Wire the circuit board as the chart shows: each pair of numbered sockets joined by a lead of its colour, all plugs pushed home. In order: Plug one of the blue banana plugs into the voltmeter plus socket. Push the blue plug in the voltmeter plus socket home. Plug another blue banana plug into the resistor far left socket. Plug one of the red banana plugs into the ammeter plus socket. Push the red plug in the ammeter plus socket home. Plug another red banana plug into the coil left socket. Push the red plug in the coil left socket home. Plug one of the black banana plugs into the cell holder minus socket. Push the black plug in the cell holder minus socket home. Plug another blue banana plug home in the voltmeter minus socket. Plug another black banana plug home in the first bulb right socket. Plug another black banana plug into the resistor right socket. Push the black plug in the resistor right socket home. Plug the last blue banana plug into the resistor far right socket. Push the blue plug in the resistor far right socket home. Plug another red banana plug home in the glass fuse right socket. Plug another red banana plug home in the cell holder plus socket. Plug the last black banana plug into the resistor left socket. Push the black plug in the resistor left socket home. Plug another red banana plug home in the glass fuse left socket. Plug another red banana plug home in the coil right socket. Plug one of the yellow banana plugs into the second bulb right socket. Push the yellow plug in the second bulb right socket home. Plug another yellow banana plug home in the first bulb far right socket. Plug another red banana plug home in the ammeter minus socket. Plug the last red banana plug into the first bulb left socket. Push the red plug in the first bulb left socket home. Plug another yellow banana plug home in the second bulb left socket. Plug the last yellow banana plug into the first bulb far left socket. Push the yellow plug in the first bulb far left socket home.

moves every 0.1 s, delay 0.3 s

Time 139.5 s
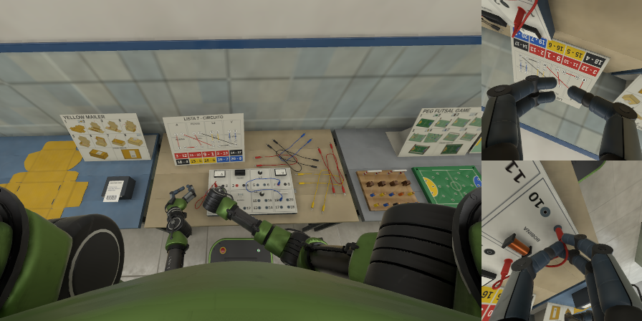C562 R466732309471595489462478410000t500496643i512509646m488499644e545657253 L433717328518538591404528507015t500517630i512485631m488484631e451646203 E500562

hold
R501505500
R501506500
R501507500
R502509500
R502511499
R502513499
R502514499i500475488
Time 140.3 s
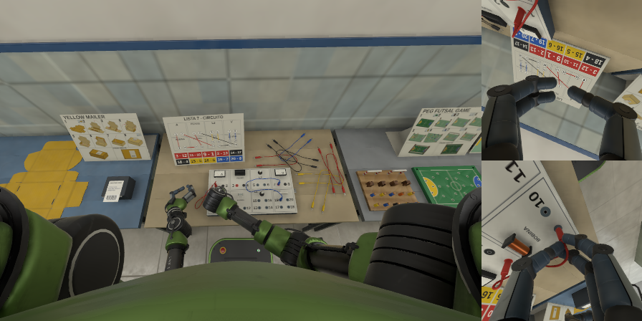C562 R465732309471595489462478410000t500496643i512509646m488498644e545657253 L433716328518538591404528507015t500517630i512485631m488484631e451646203 E500562

R502514499
hold
R501512499
hold
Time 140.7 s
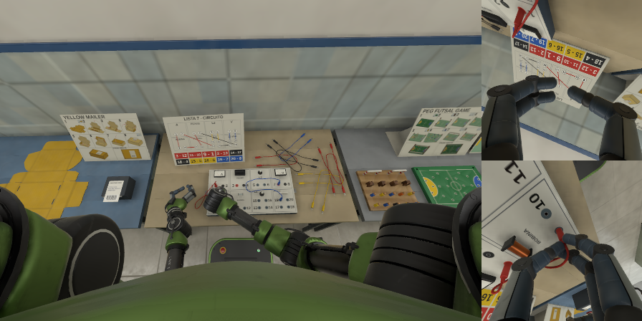C562 R466733309471595489462478410000t500496643i512510646m488498644e545657254 L433717328517538591404528507015t500517630i512485631m488484631e451646203 E500562

hold
R501511500
hold
R502511499t500523485m500484490
R502509499t500515491i500482492m500492494
R502507499t500499499i500496498m500507500
R501504499t500486502i500506500m500517502
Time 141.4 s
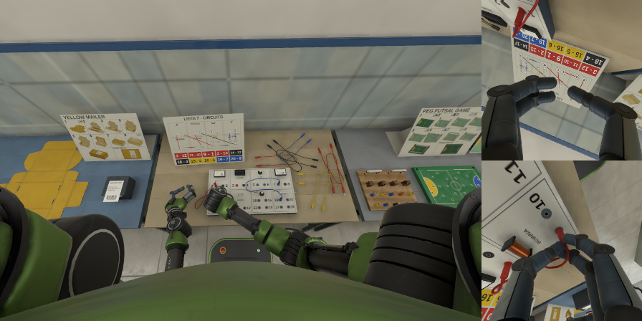C562 R466734309471595488462477410000t500497643i512510646m488498644e545657254 L433716328517538591404528507015t500517630i512485631m488484631e450646203 E500562

R500501499t500484503i500508501m500516502
Rt500484503i500509502m500512502
R499498500t500494501m500506501
R500498500t500499501i500501501
R500497500t500502500i500499500
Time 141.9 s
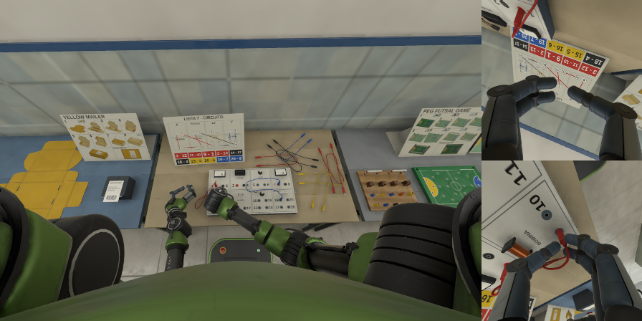C562 R466734309471595489462478410010t500486644i512514645m488512645e545657253 L433716328518538591404528507015t500517630i512485631m488484631e451646203 E500562

R500494500
R500490500
R501486499
R501485499
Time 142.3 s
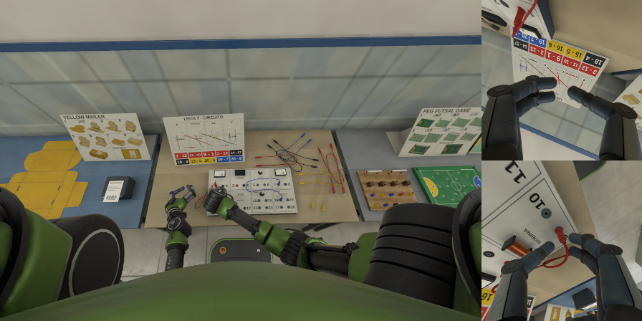C562 R466733309471595489462478410020t500481646i512519647m488517646e545657253 L433716328518538591404528507015t500517630i512485631m488484631e451646203 E500562

R500489499
R500494500
hold
hold
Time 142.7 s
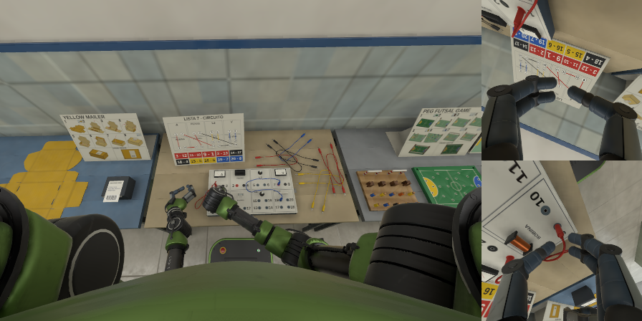C562 R466729309471595489462478410019t500481645i512518647m488517646e546657253 L433716328518538591404528507015t500517630i512485631m488484631e451646203 E500562

hold
R500498500
R500495500
R500492500
